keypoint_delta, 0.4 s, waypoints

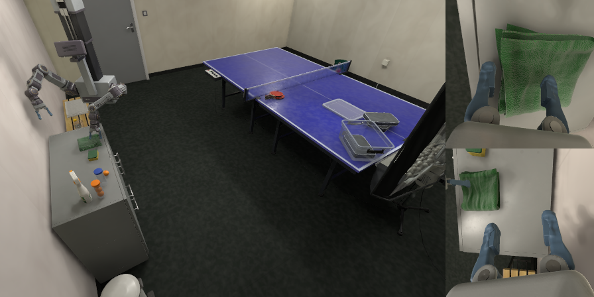R -1312 952 1471, 35 87 -35, -71 0 -70, 57. L -1023 1169 1496, -13 96 -26, -90 -23 -37, 62. Base. Camera 1227, 1 65 76, 100 -1 0

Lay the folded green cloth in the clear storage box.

R500499501500502500500501499 L498531506506495485494501507 B500500500
